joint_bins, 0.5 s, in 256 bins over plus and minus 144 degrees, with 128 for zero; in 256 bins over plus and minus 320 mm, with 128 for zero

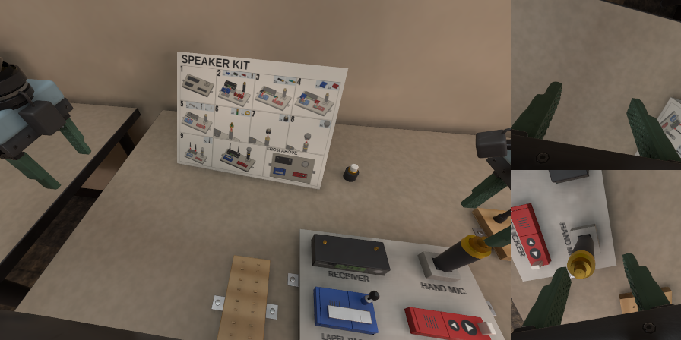R joints 124 68 -81 123 -82 100 -37, 417 -320 178, 0 0 -100, 100 3 0, 56. L joints 133 73 -85 120 102 -103 -42, 414 360 212, 0 0 -100, 100 0 0, 69. Torso joints 362. Base. Camera 207 10 481, 66 9 -75, 13 -99 0

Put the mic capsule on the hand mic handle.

126 109 125 106 122 125 111 129 128 128 128 128 128 128 128 160 128 128 128 128
